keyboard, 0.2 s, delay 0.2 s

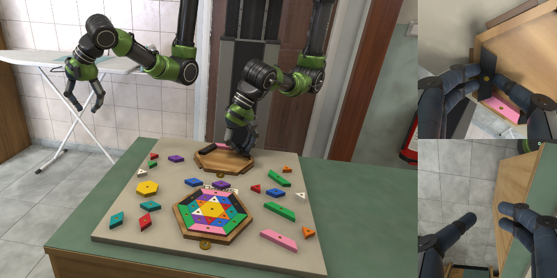R -363 328 833, 0 100 0, 100 0 8, 27, tips 0 -23 145, 12 22 147, -12 22 147. L 126 425 788, 16 98 6, -92 17 -36, 15, tips 0 15 145, 12 -17 146, -12 -17 146. Base. Camera 1307, 2 45 89, 100 -5 0

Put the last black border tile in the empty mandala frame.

L> x15
